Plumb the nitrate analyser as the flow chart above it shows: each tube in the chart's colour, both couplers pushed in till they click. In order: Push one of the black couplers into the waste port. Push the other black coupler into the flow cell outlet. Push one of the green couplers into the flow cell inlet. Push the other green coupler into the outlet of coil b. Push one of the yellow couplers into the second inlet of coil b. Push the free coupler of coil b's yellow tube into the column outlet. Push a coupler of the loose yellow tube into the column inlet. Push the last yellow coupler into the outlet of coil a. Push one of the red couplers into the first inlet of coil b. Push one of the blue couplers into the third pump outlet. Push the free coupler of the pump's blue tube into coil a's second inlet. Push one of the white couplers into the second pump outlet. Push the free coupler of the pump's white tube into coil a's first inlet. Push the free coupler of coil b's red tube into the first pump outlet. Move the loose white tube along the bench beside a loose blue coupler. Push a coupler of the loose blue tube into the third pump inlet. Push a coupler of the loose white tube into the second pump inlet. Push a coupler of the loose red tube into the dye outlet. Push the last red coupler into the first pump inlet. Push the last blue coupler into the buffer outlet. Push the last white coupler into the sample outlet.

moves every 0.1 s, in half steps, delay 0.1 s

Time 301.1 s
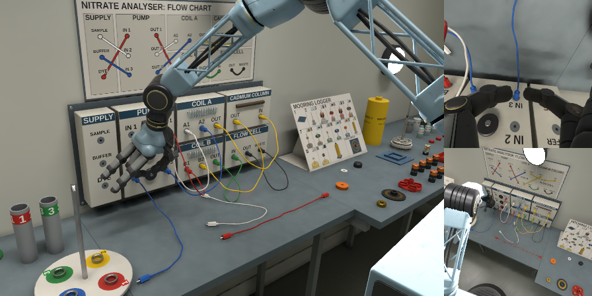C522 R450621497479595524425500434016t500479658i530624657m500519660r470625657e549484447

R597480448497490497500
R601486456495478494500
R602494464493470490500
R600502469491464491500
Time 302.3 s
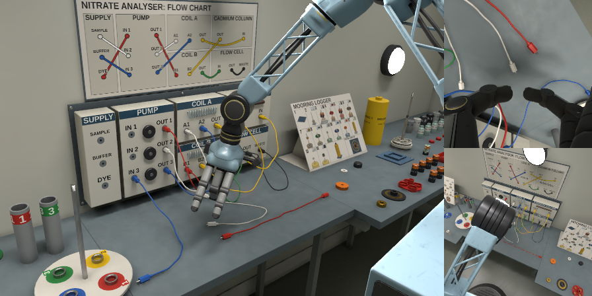C522 R499639494482598499479495402016t500479658i530624657m500519660r470625657e587486471

R522564523498492501500
R510544513
R503522503502500499500
hold
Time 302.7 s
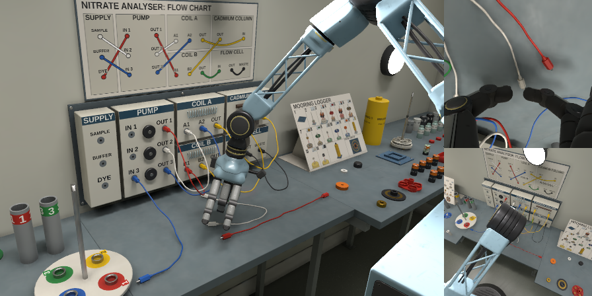C522 R502649497482598498483494402016t500479658i530624657m500519660r470625657e587493477

hold
hold
R500500500
hold
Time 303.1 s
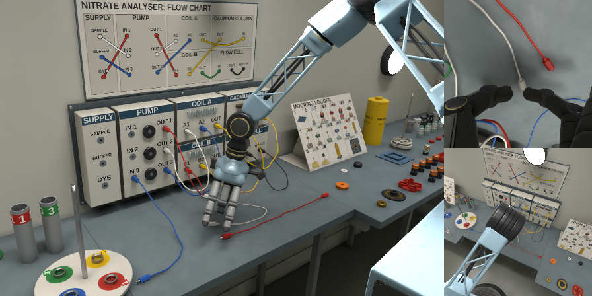C522 R502649497482598498483495402016t500479658i530624657m500519660r470625657e587493477

R499506498500498500500
R497516499
R494532496500494500500
R491546495500492500500
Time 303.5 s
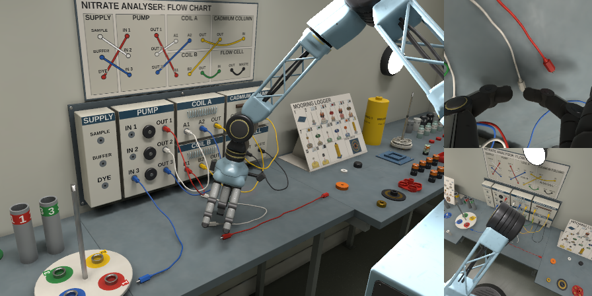C522 R502652497482598498485495401016t500479658i530624657m500519660r470625657e585495478

R491552495500492500500
R494552496
R497540499500498500500
R499528498
